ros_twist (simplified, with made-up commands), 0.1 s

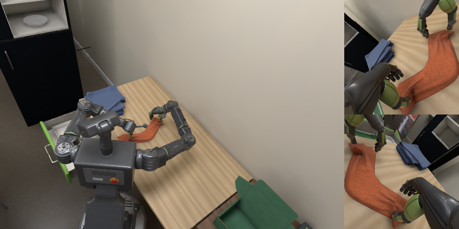R 547 -242 889, -1 -1 -100, 37 93 -1, 57, tips 15 10 125, 21 83 125, 4 83 125, -12 84 121, -27 86 109. L 395 -70 889, 0 0 -100, -97 -26 0, 58, tips 15 -10 124, 21 -83 125, 4 -83 125, -12 -83 121, -28 -86 109. Base. Camera -652 -202 2217, 69 -9 -72, 2 -99 14

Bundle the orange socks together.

right_twist: {linear: {x: -0.002, y: 0.006, z: 0.113}, angular: {x: 0.00, y: 0.00, z: 0.00}}
right_gripper: {position: 0.057}
right_thumb: {thumb_x: 0.000, thumb_y: 0.000, thumb_z: 0.000}
right_index: {index_x: 0.000, index_y: 0.000, index_z: 0.000}
right_middle: {middle_x: 0.000, middle_y: 0.000, middle_z: 0.000}
right_ring: {ring_x: 0.000, ring_y: 0.000, ring_z: 0.000}
right_little: {little_x: 0.000, little_y: 0.000, little_z: 0.000}
left_twist: {linear: {x: -0.003, y: 0.000, z: 0.105}, angular: {x: 0.00, y: 0.00, z: 0.00}}
left_gripper: {position: 0.058}
left_thumb: {thumb_x: 0.000, thumb_y: 0.000, thumb_z: 0.000}
left_index: {index_x: 0.000, index_y: 0.000, index_z: 0.000}
left_middle: {middle_x: 0.000, middle_y: 0.000, middle_z: 0.000}
left_ring: {ring_x: 0.000, ring_y: 0.000, ring_z: 0.000}
left_little: {little_x: 0.000, little_y: 0.000, little_z: 0.000}
cmd_vel: {linear: {x: 0.000, y: 0.000}, angular: {z: 0.00}}
